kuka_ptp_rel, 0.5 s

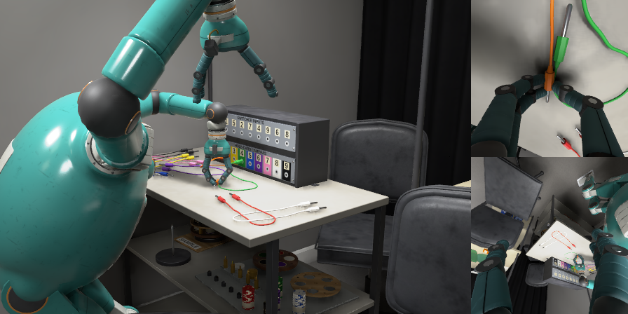R joints 108 128 -29 103 139 -115 -116, 280 -402 392, 25 25 -94, -83 55 -7, 126, tips 0 -75 146, 12 74 147, -12 74 147. L joints 86 85 -56 122 92 -86 -150, 436 269 17, -1 -2 -100, 88 -48 0, 6, tips 0 12 144, 12 -13 146, -12 -10 146. Torso joints 367. Base. Camera -17 -1315 490, 30 92 -23, 95 -31 0

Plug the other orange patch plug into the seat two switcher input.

R: PTP_REL {A1 0.05, A2 0.07, A3 -0.21, A4 0.16, A5 0.01, A6 0.14, A7 -0.05}
L: PTP_REL {A1 6.83, A2 3.57, A3 2.83, A4 -2.55, A5 8.53, A6 -5.78, A7 4.31}
L: GRIP(0.0)
